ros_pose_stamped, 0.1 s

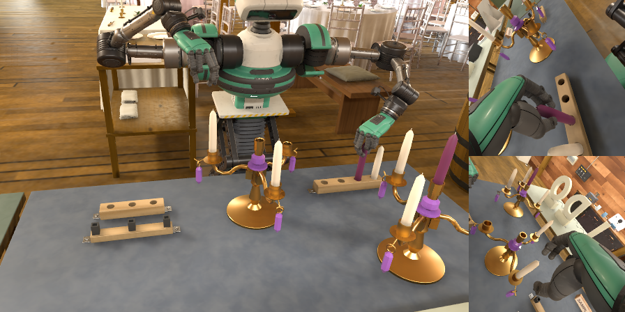R 377 -252 389, 14 9 -99, 83 53 17, 50, tips 15 14 125, 24 79 126, 6 79 125, -10 40 66, -21 39 59. L 421 272 141, 0 1 -100, -22 98 1, 12, tips 15 -30 124, 24 -57 125, 6 -57 125, -10 -40 61, -20 -40 55. Base. Camera 1386 -409 716, -85 21 -49, 22 97 4
right_pose: {position: {x: 0.3774, y: -0.2523, z: 0.3886}, orientation: {x: 0.481, y: 0.873, z: 0.073, w: 0.040}}
right_gripper: {position: 0.0499}
right_thumb: {thumb_x: 0.0146, thumb_y: 0.0143, thumb_z: 0.1245}
right_index: {index_x: 0.0243, index_y: 0.0790, index_z: 0.1259}
right_middle: {middle_x: 0.0063, middle_y: 0.0793, middle_z: 0.1254}
right_ring: {ring_x: -0.0097, ring_y: 0.0402, ring_z: 0.0655}
right_little: {little_x: -0.0214, little_y: 0.0391, little_z: 0.0595}
left_pose: {position: {x: 0.4209, y: 0.2725, z: 0.1408}, orientation: {x: 0.111, y: -0.994, z: -0.005, w: 0.002}}
left_gripper: {position: 0.0121}
left_thumb: {thumb_x: 0.0152, thumb_y: -0.0297, thumb_z: 0.1243}
left_index: {index_x: 0.0240, index_y: -0.0568, index_z: 0.1252}
left_middle: {middle_x: 0.0057, middle_y: -0.0567, middle_z: 0.1253}
left_ring: {ring_x: -0.0096, ring_y: -0.0399, ring_z: 0.0612}
left_little: {little_x: -0.0205, little_y: -0.0398, little_z: 0.0548}
base: {forward: 0.0000, left: 0.0000, turn_left: 0.000}

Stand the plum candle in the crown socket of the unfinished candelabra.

right_pose: {position: {x: 0.3773, y: -0.2526, z: 0.3885}, orientation: {x: 0.481, y: 0.873, z: 0.073, w: 0.040}}
right_gripper: {position: 0.0502}
right_thumb: {thumb_x: 0.0147, thumb_y: 0.0139, thumb_z: 0.1245}
right_index: {index_x: 0.0244, index_y: 0.0784, index_z: 0.1259}
right_middle: {middle_x: 0.0063, middle_y: 0.0786, middle_z: 0.1253}
right_little: {little_x: -0.0210, little_y: 0.0392, little_z: 0.0589}
left_pose: {position: {x: 0.4226, y: 0.2635, z: 0.1744}, orientation: {x: 0.107, y: -0.994, z: -0.005, w: 0.002}}
left_gripper: {position: 0.0000}
left_thumb: {thumb_x: 0.0182, thumb_y: -0.0567, thumb_z: 0.1143}
left_index: {index_x: 0.0210, index_y: -0.0438, index_z: 0.1202}
left_middle: {middle_x: 0.0057, middle_y: -0.0427, middle_z: 0.1183}
left_ring: {ring_x: -0.0097, ring_y: -0.0399, ring_z: 0.0590}
left_little: {little_x: -0.0206, little_y: -0.0392, little_z: 0.0534}
base: {forward: 0.0000, left: -0.0001, turn_left: 0.000}
